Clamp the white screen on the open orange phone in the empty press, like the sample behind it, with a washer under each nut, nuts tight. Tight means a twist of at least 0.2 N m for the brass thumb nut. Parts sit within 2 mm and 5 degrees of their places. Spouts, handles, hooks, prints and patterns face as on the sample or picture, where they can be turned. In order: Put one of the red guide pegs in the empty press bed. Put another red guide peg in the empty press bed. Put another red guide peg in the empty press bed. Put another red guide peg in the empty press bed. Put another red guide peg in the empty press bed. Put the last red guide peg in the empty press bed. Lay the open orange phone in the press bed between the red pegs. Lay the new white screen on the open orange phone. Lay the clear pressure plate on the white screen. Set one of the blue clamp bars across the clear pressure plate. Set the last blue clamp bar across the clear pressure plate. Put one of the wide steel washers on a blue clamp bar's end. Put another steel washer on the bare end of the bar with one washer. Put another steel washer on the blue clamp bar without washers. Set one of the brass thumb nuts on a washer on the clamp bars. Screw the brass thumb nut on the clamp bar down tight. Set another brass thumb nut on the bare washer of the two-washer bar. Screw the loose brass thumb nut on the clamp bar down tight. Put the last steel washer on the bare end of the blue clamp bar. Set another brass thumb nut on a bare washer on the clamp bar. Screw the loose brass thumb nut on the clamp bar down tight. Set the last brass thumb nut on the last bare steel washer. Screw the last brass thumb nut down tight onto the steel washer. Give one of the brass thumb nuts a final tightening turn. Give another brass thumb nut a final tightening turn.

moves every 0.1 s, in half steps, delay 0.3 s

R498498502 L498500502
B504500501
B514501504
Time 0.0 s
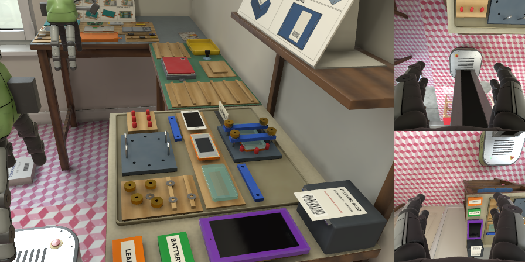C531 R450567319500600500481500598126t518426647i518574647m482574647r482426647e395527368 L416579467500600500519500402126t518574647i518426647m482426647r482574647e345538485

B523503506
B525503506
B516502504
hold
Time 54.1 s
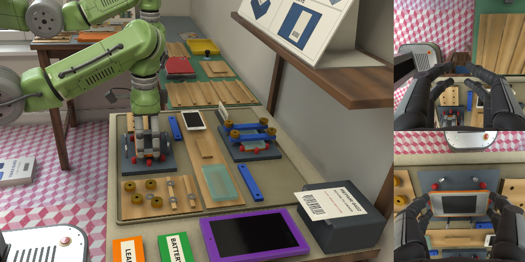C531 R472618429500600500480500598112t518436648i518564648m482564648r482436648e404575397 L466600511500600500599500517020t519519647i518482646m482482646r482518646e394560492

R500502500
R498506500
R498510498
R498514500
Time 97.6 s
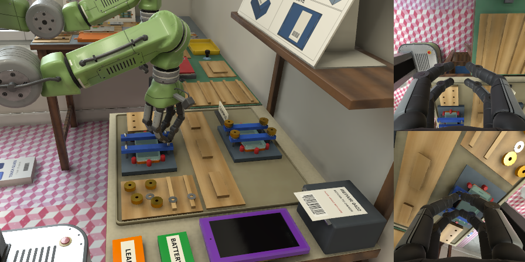C531 R483612428496600505430500429002t518492647i518510647m482505646r482493646e414566399 L466601511500600500599500517020t519519647i518482646m482482646r482518646e394561492

R498510500
R498510500
R498508500
hold
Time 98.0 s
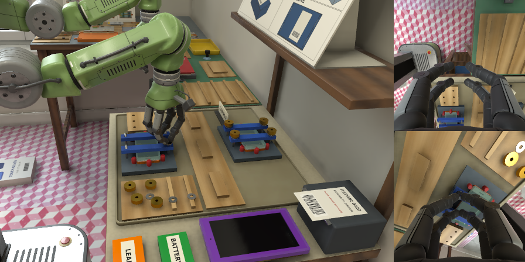C531 R483614427496600504430500429002t518492647i518510647m482505646r482493646e415566399 L466600511500600500599500517020t519519647i518482646m482482646r482518646e394561492

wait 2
Rt500506497i500491496m500495497r500506497
R496500497t500501499i500496498m500500499r500500499
R496498497t500495499i500502499m500507500r500494500
Rt500494500i500504500m500509501r500492501
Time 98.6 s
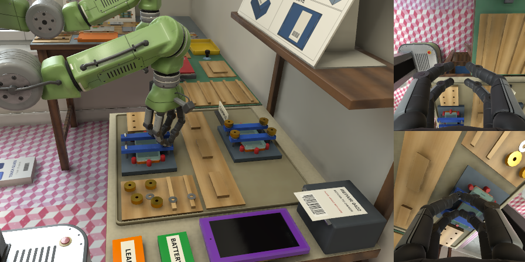C531 R483615428496600505430500429002t518492647i518510647m482505646r482493646e415567399 L466601511500600500599500517020t519519647i518482646m482482646r482518646e394561492

Rt500494500i500506500r500494501
R498498500i500504501
Rt500499500
hold
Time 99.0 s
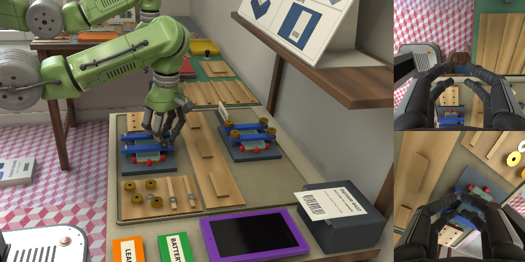C531 R483615427496600505430500429011t518486646i518513646m482513646r482487646e414567399 L466600511500600500599500517020t519519647i518482646m482482646r482518646e394561492

R500496498
R504484486500498500500
R510474469500494500500i500499500
R521482438500490500500
R530500411500486500500
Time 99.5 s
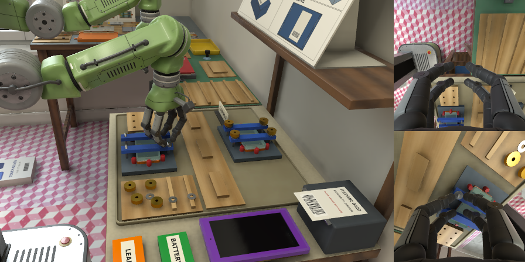C531 R483614427496600504430500429014t518485646i518515647m482515647r482486646e415567399 L466600511500600500599500517020t519519647i518482646m482482646r482518646e394561492

R536518396500484500500
R539530392498484500500
R539536394498484500500
R536536400498484498500
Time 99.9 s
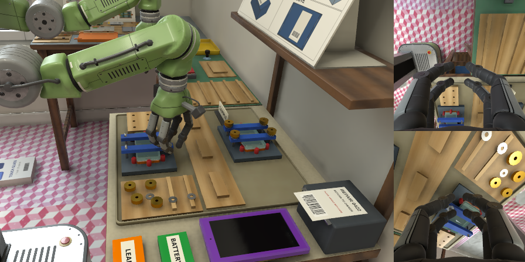C531 R488612413495600505436500424013t518485646i518514647m482515647r482486646e417564396 L466600511500600500599500517020t519519647i518482646m482482646r482518646e394561492

R526524425500488498500
R516510454500492498500
R507500479
hold
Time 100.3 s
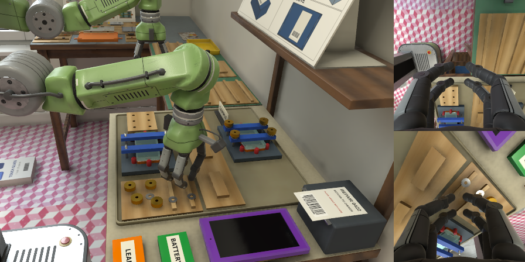C531 R496620392494600504445500417013t518485646i518514647m482515647r482486646e422565389 L466601511500600500599500517020t519519647i518482646m482482646r482518646e394561492

hold
hold
hold
R498500500
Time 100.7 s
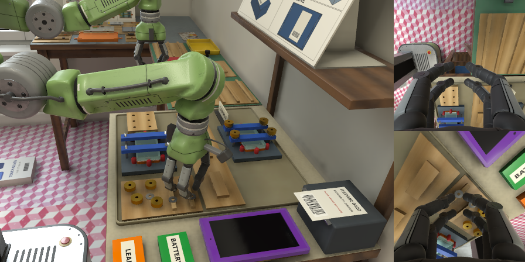C531 R498620388495600504447500415013t518485646i518514647m482515647r482486646e424565387 L466600511500600500599500517020t519519647i518482646m482482646r482518646e394561492

R498502500
R498506500
R498510502
R498512502
R498508500498500500500
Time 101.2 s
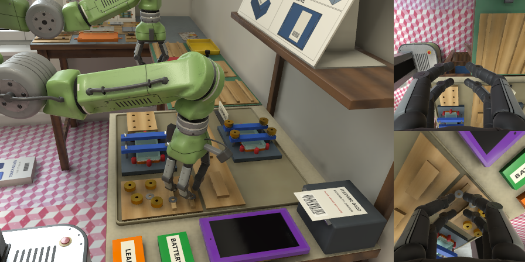C531 R498620388495600504447500415013t518485646i518514647m482515647r482486646e424565387 L466600511500600500599500517020t519519647i518482646m482482646r482518646e394561492

hold
Ri500501500
R498502500
Rt500504500i500496500m500495500r500504500
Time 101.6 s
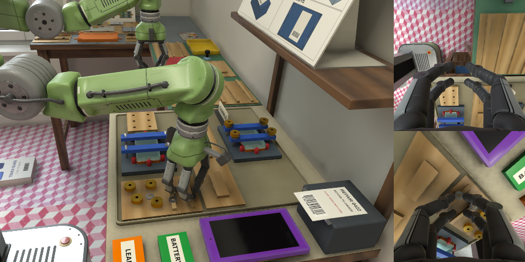C531 R498622388495600503446500416013t518485646i518514647m482515647r482486646e424566387 L466600511500600500599500517020t519519647i518482646m482482646r482518646e394561492

hold
Rt500504500m500494499r500504500
Rt500504500i500496500m500494499r500505500
Rt500504500i500496500m500495500
Rt500504500i500496500m500496500r500505500
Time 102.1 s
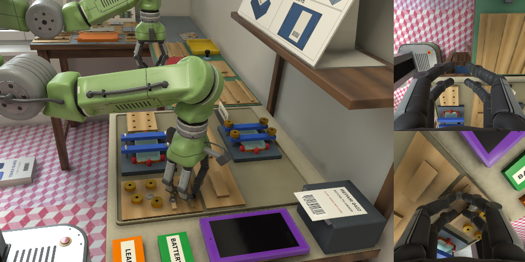C531 R498622388495600503446500416008t518488646i518512646m482512647r482488646e424566387 L466600511500600500599500517020t519519647i518482646m482482646r482518646e394561492

Rt500501499i500498499m500499499r500502499
Rt500504498i500492497m500494497r500506497
Rt500505497i500491496m500493496r500507496
hold
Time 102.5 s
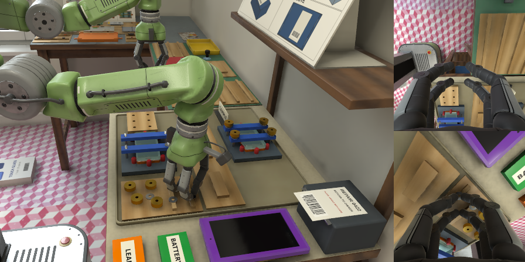C531 R498622388495600502446500416003t518491646i518510647m482506646r482493646e424566387 L466600511500600500599500517020t519519647i518482646m482482646r482518646e395561492

hold
R486476510
R471450522
R446444541
R423456560
R410466570
R407468574
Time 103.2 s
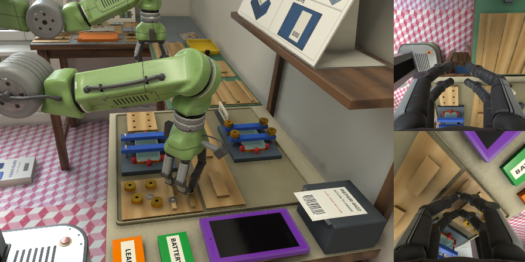C531 R496618390495600503446500416003t518491646i518510647m482506646r482494646e422564388 L466601511500600500599500517020t519519647i518482646m482482646r482518646e395561492

R407472574
R409474572e437500506
R412490571
R416508565
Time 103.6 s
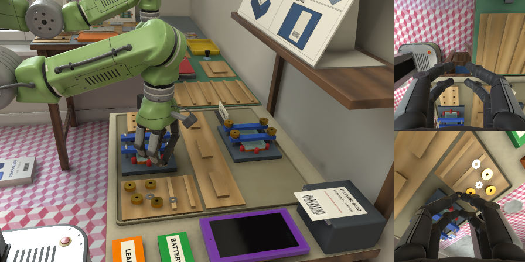C531 R479610403496600503447500415003t518491646i518510647m482506646r482494646e407564391 L466600511500600500599500517020t519519647i518482646m482482646r482518646e394561492

R437524548
R462530527
R484520512
R495508503
